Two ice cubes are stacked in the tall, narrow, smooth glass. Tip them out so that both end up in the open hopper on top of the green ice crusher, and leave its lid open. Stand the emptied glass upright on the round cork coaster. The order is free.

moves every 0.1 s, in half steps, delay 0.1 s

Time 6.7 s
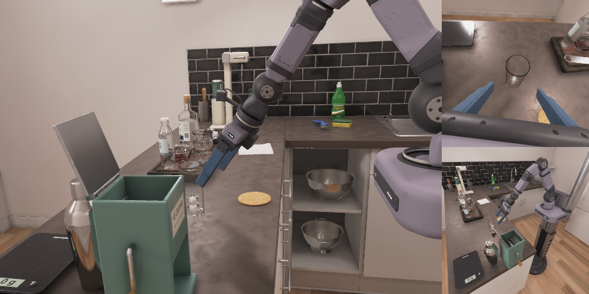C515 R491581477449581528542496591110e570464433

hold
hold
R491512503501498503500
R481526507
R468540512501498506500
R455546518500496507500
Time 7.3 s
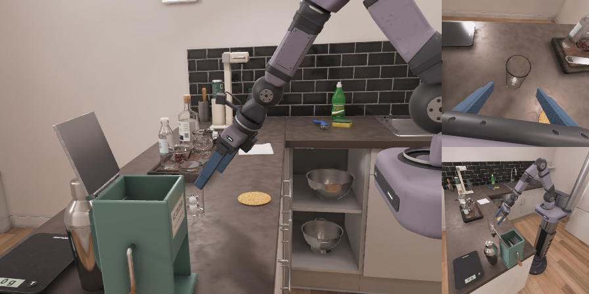C515 R488584478447580527542497591110e565468436

R450550522500498507500
R450546522500498507486
R456538519500498507500
R465530517499500504486
R475522512501500503500
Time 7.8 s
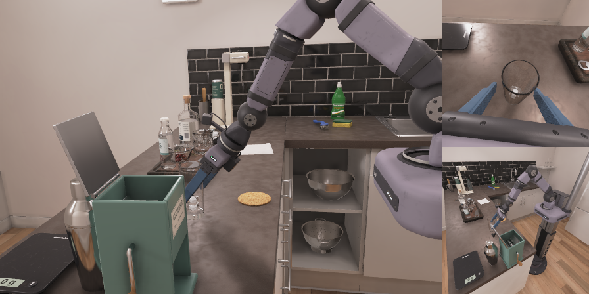C515 R475596483442577526540499592083e554480443

R484514506501500503500
R492506502
hold
hold
R500500500500500500463
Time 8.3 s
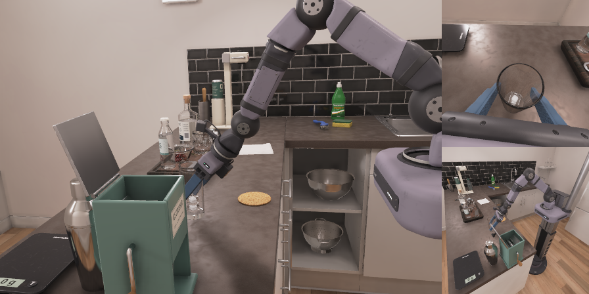C515 R472599485441576526540500592082e552482444

hold
hold
hold
hold
hold
R501486503500502500500
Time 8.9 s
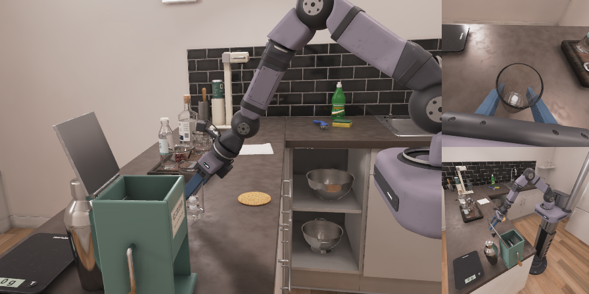C515 R472599485441576526540500592061e552482444

R501470503498504499500
R498446503498508499500
R499428502498512496500
R499410497495516497500
R499400487492518497500
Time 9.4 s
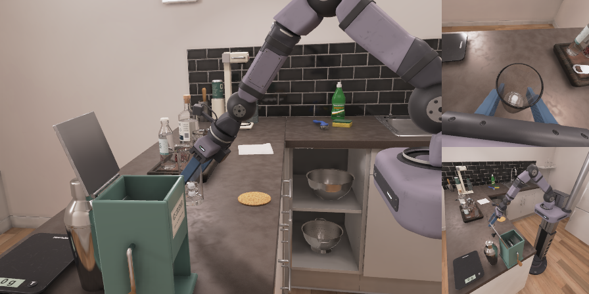C515 R472584485445578529548501588061e558474439

R500400471488516497500
R498404456483514496500
R495412439481512497500
R494420426479512496500
R493428416476510496500
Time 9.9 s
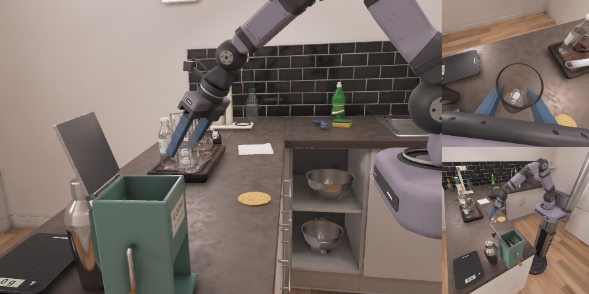C515 R472559472452584523560512579061e569464429

R493434409475508498500
R495444403473508497500
R494448400473506497500
R494452397473506497500
R494456393472506496500
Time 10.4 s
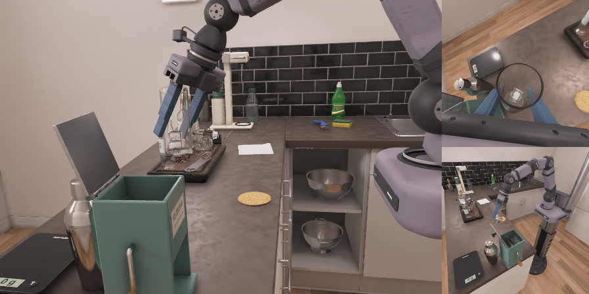C515 R470544445456589505566529570061e574461423

R494460393473504494500
R495464391473504494500
R495470391472504496500
R495472389472504496500
R495478389471504493500
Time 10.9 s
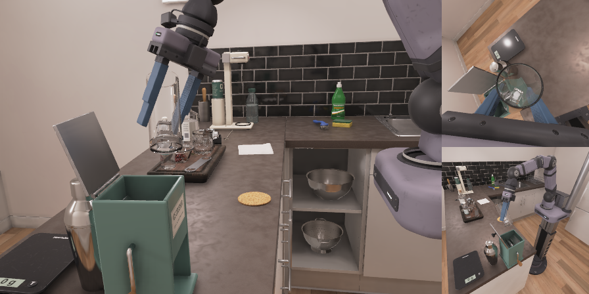C515 R469534415460590484570542558061e573461419

R496484387471504493500
R495492389471504493500
R498498388469504492500
R498510391471504490500
R496520394472502488500
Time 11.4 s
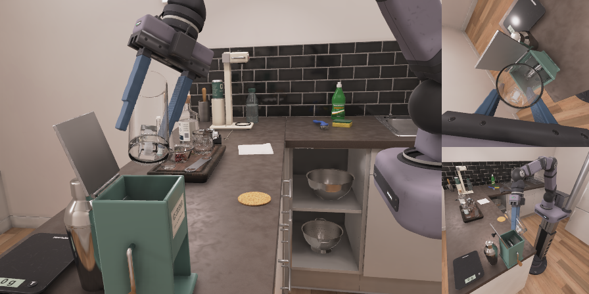C515 R468533387465586463575549544061e569463415

R494536400472502488500
R497548411472504488500
R499552432476504489500
R499552451482502491500
R499540473490502493500
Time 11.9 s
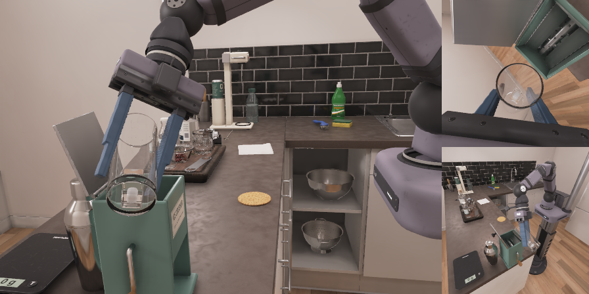C515 R467545362474578443582549529061e559469411

R500526486493502496500
R502510494
hold
hold
hold
R500496500492500497500
